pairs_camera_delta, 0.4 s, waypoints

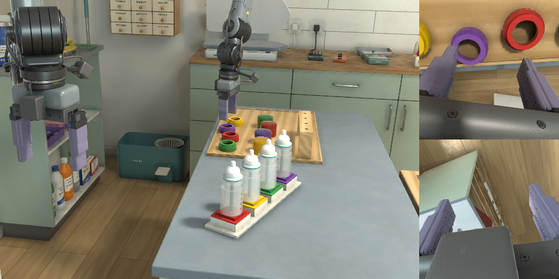R -262 29 842, -2 94 35, -95 -13 29, 94. L 63 -90 1746, -2 94 35, -40 31 -86, 74. Base. Camera 605, 2 -94 -35

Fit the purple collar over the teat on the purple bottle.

R: position x=+0 y=+0 z=+0 | L: position x=+1 y=-5 z=+31 rotation rx=+0.0 ry=-1.4 rz=-0.5 | base forward=+0 left=+0 turn_left=+0.0
